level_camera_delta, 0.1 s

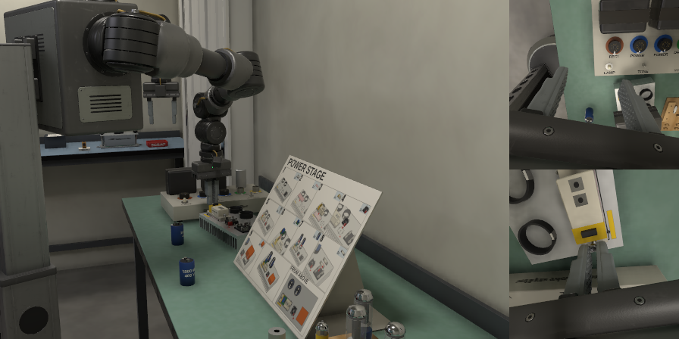R -131 407 1587, 0 100 0, -87 0 -49, 8. L -295 178 1730, 0 100 0, 100 0 9, 60. Base. Camera 490, 0 19 98, 100 1 0

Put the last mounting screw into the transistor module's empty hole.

R500507500500500500493 L500500500 B500500500
